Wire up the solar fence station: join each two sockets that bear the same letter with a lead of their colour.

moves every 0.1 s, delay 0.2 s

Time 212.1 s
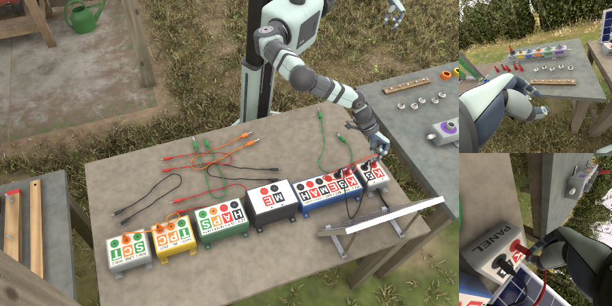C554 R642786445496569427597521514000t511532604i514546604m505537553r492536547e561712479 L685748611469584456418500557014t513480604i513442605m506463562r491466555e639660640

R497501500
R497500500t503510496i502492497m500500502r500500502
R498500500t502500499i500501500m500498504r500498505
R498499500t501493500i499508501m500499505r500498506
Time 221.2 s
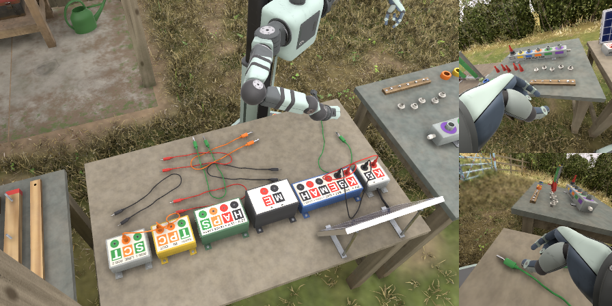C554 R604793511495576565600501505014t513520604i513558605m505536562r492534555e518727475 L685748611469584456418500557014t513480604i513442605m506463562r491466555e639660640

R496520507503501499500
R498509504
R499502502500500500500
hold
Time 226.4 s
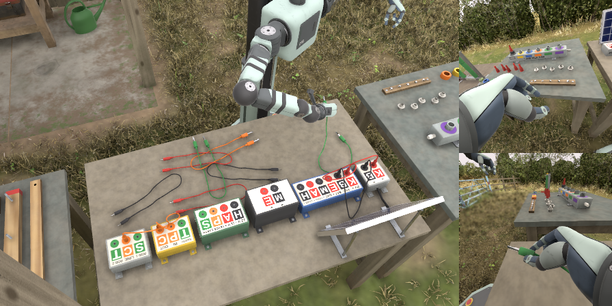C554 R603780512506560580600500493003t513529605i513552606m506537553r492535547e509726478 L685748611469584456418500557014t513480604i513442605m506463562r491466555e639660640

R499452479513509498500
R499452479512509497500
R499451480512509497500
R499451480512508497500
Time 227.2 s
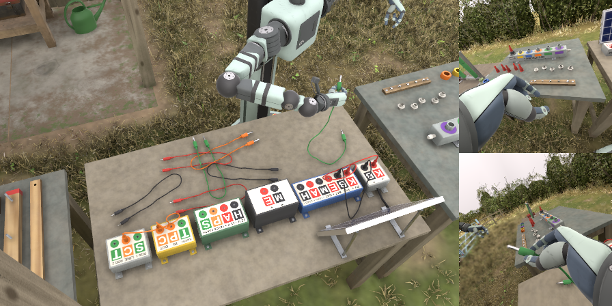C554 R603737494532526591594500467003t513529605i513552606m506537553r492535547e496724484 L685748611469584456418500557014t513480604i513442605m506463562r491466555e639660640

R499451482509507496500
R500451483509507496500
R500450484509507496500
R500449486509507495500
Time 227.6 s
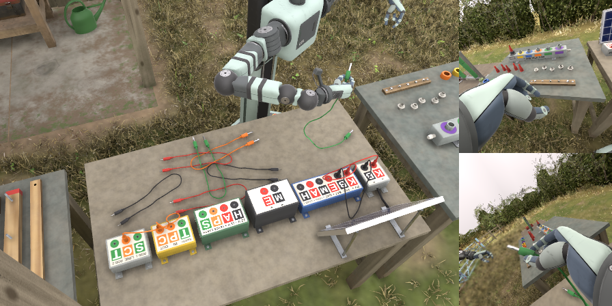C554 R603715486543511590590500457003t513529605i513552606m506537553r492535547e495722485 L685748611469584456418500557014t513480604i513442605m506463562r491466555e639660640

R500449488508507495500
R500448490508507495500
R499448492508507495500t502513496r500501500
R499447495507506495500e509493495
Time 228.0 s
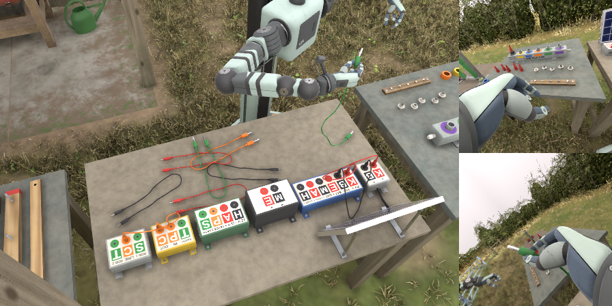C554 R603693479552496585586500448003t513529605i513552606m506537553r492535547e497719484 L685748610469584456418500557014t513480604i513442605m506463562r491466555e639660640

R500447497507506495500
R500448499507506496500
R499447501506506495500
R499451503505505495500
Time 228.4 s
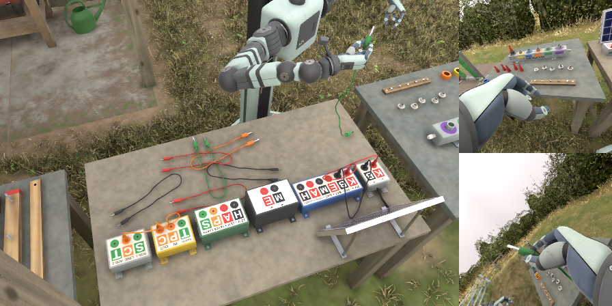C554 R604670476558483579580500441003t513528605i513552606m506537553r492536547e501715482 L685748610469584456418500557014t513480604i513442605m506463562r491466555e639660640

R500457503505505496500
R500466502504504497500
R499476501503503498500
R499487501
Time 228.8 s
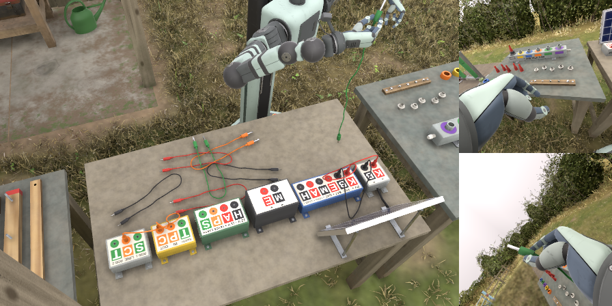C554 R603650477563473573576500435003t513528605i513552606m506537553r492536547e505709481 L685748611469584456418500557014t513480604i513442605m506463562r491466555e639660640

R499495501500501499500
R499499501
hold
hold
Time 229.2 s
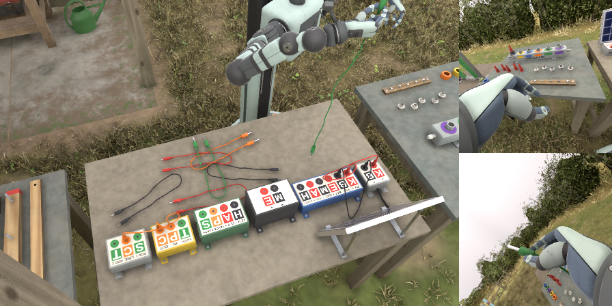C554 R603645476564470571575500433003t513528605i513552606m506537553r492536547e506708481 L685748611469584456418500557014t513480604i513442605m506463562r491466555e639660640

hold
hold
R500499502
hold
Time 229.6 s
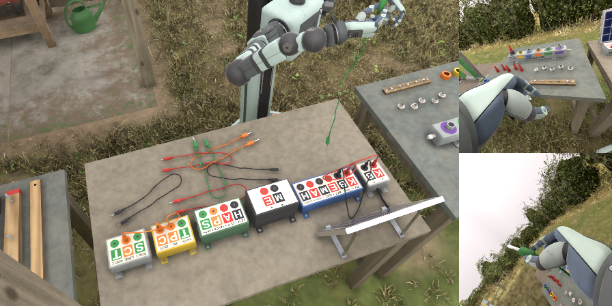C554 R603645476564470571575500433003t513528605i513552606m506537553r492536547e506708481 L685748611469584456418500557014t513480604i513442605m506463562r491466555e639660640

hold
hold
hold
hold
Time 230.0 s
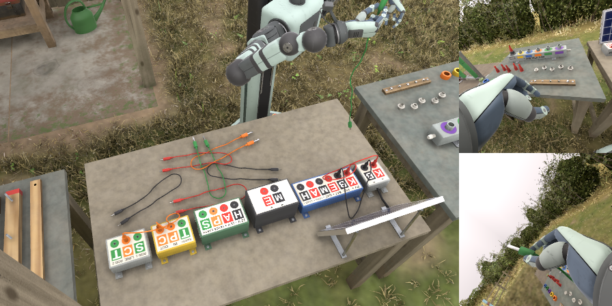C554 R604645477564470571575500433003t513528605i513552606m506537553r492536547e506708481 L685748611469584456418500557014t513480604i513442605m506463562r491466555e639660640

hold
hold
hold
hold
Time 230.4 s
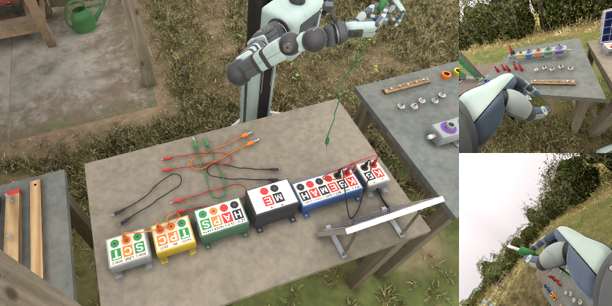C554 R604645477564470571575500433003t513528605i513552606m506537553r492536547e506708481 L685748610469584456418500557014t513480604i513442605m506463562r491466555e639660640

R499500502
hold
hold
R499499501
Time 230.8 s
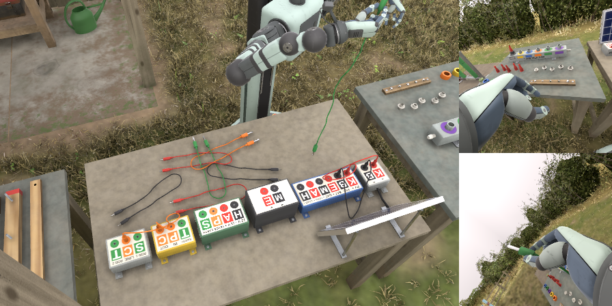C554 R604645477564470571575500433003t513528605i513552606m506537553r492536547e506708481 L685748610469584456418500557014t513480604i513442605m506463562r491466555e639660640

hold
hold
hold
hold
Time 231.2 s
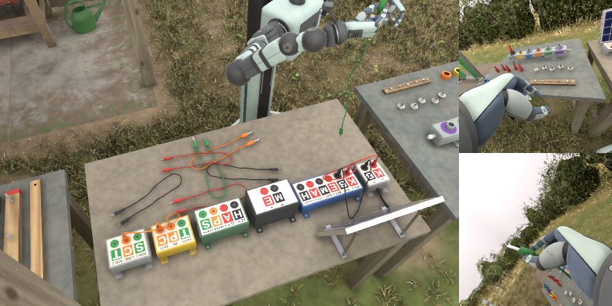C554 R604645477564470571575500433003t513528605i513552606m506537553r492536547e506708481 L685748610469584456418500557014t513480604i513442605m506463562r491466555e639660640

hold
hold
hold
hold
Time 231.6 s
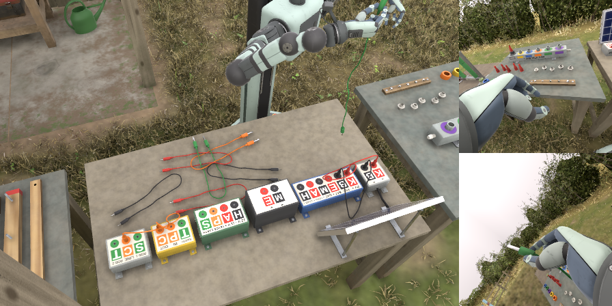C554 R604645477564470571575500433003t513528605i513552606m506537553r492536547e506708481 L685748611469584456418500557014t513480604i513442605m506463562r491466555e639660640

hold
hold
hold
hold
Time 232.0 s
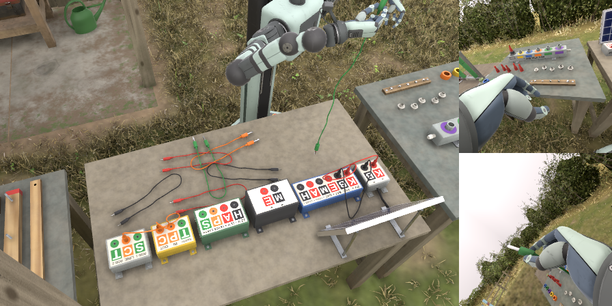C554 R604645477564470571575500433003t513528605i513552606m506537553r492536547e506708481 L685748610469584456418500557014t513480604i513442605m506463562r491466555e639660640

hold
hold
hold
hold
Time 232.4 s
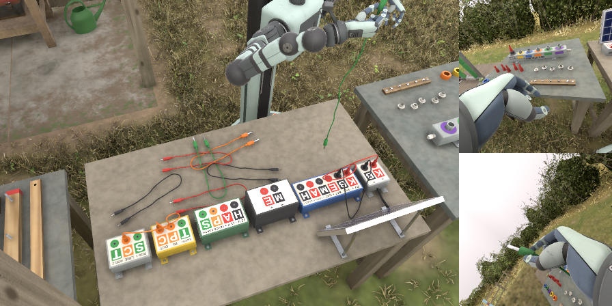C554 R604645477564470571575500433003t513528605i513552606m506537553r492536547e506708481 L685748610469584456418500557014t513480604i513442605m506463562r491466555e639660640

hold
hold
hold
hold
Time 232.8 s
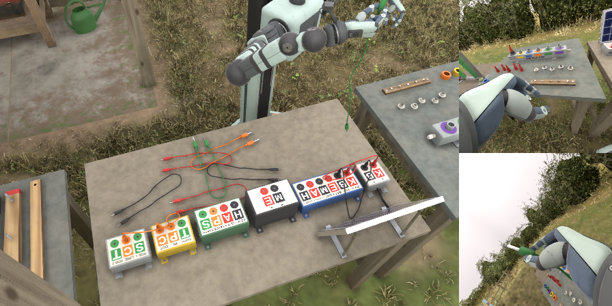C554 R604645477564470571575500433003t513528605i513552606m506537553r492536547e506708481 L685748611469584456418500557014t513480604i513442605m506463562r491466555e639660640

hold
B499497499
B496489496
B491480493
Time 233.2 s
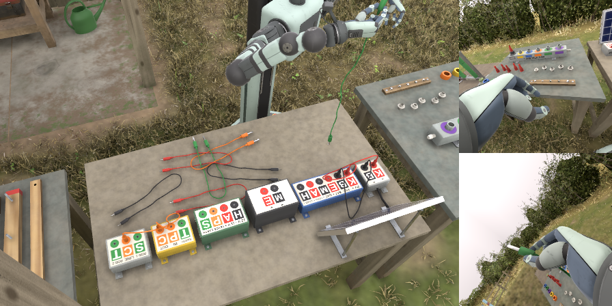C554 R604645477564470571575500433003t513528605i513552606m506537553r492536547e506708481 L685748610469584456418500557014t513480604i513442605m506463562r491466555e638660640

B487471489
B484464486
B481456484
B479450482
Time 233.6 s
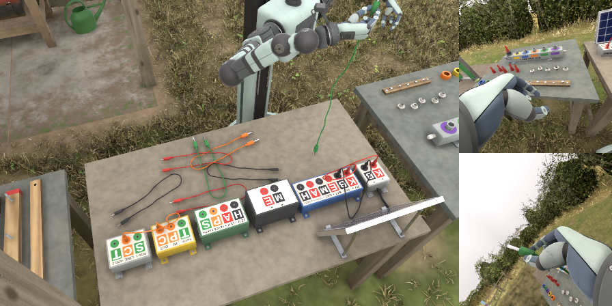C554 R592645472566471570573500431003t513528605i513552606m506537553r492536547e490708478 L677748603468584456419500559014t513480604i513442605m506463562r491466555e628660632

B476445480
B474442479
B473439477
B472437476
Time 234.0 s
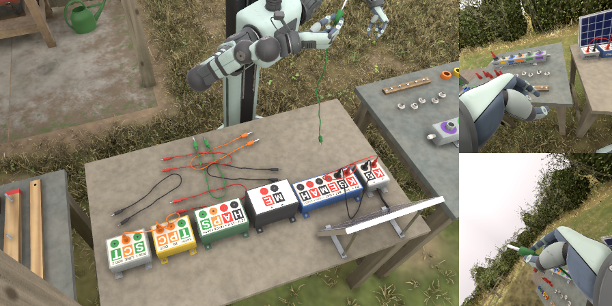C554 R562645460569470566569500427003t513528605i513552606m506537553r492536547e461708471 L655748586466584458423500563014t513480604i513442605m506463562r491466555e607660618

B472437477
B473438478
B474441478
B475444479
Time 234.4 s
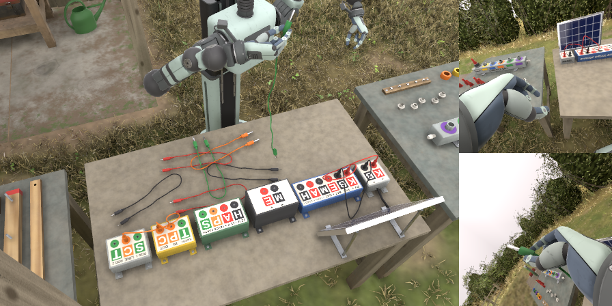C554 R524645448574470561564500423003t513528605i513552606m506537553r492536547e425708467 L625747568463584461427500568014t513480604i513442605m506463562r491466555e581660602

B477449481
B480454483
B483461485
B487468488
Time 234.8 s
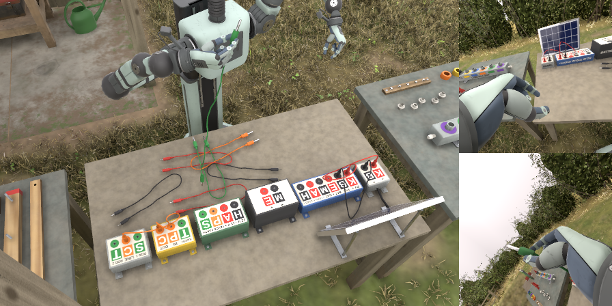C554 R491645440577470556559500419003t513528605i513552606m506537553r492536547e395708465 L599747553461584463431500573014t513480604i513442605m506463562r491466555e559660591

B490477492
B494486495
B497494498
hold
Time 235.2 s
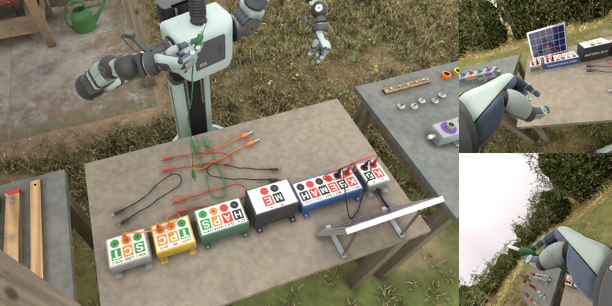C554 R474645436579470554556500417003t513528605i513552606m506537553r492536547e381708464 L585747546460584464434500575014t513480604i513442605m506463562r491466555e548660586

hold
hold
hold
hold
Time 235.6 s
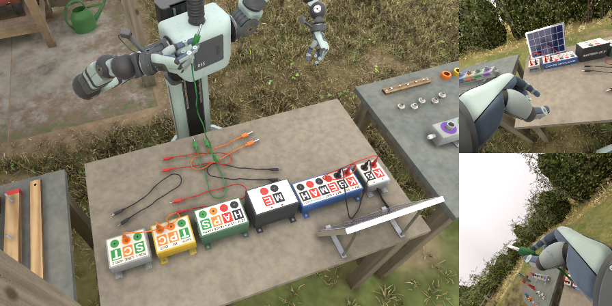C554 R474645436579471554556500417003t513528605i513552606m506537553r492536547e380708464 L586748546459584464434500575014t513480604i513442605m506463562r491466555e548660586

hold
hold
hold
hold
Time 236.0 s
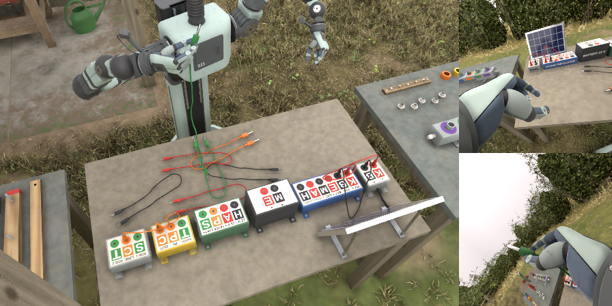C554 R473645436579470553556500417003t513528605i513552606m506537553r492536547e380708464 L585748546460584464434500575014t513480604i513442605m506463562r491466555e547660586

hold
hold
hold
hold
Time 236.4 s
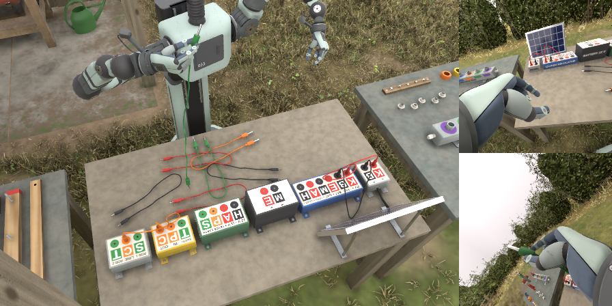C554 R473645436579470553556500417003t513528605i513552606m506537553r492536547e380708464 L585748546460584464434500575014t513480604i513442605m506463562r491466555e547660586

hold
hold
hold
hold
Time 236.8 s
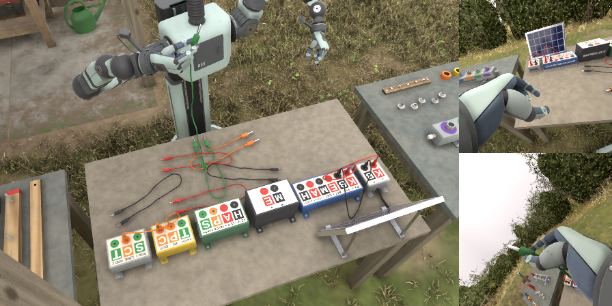C554 R473645436579470553556500417003t513528605i513552606m506537553r492536547e380708464 L585748546460584464434500575014t513480604i513442605m506463562r491466555e547660586

hold
hold
hold
hold
